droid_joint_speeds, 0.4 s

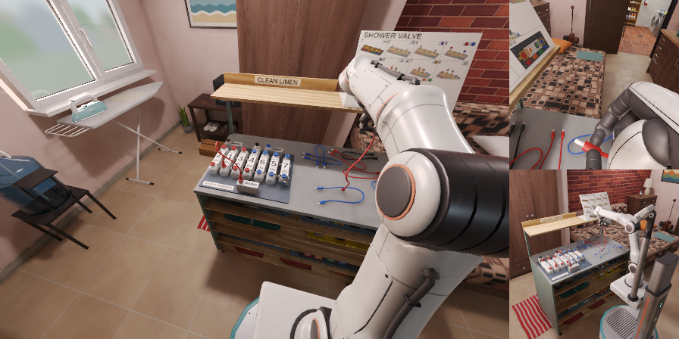R joints -2 13 80 -70 89 92, 696 -142 1189, 44 -9 -89, -19 -98 1, 0, tips 24 52 154, 26 78 157, 9 64 88, -15 61 79, -31 60 72. Torso joints 470. Base. Head 14 43. Camera 22 175 1541, 71 17 -69, 23 -97 0

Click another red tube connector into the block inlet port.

[-0.10, -0.08, -0.12, -0.10, 0.29, -0.19, 1.00, 0.000, 0.000, 0.000, 0.000, 0.000, 0.000, 0.000, 0.000, 0.000, 0.000, 0.000, 0.000, 0.000, 0.000, 0.000, 0.000, 0.000, 0.000, 0.000, 0.00, 0.00]
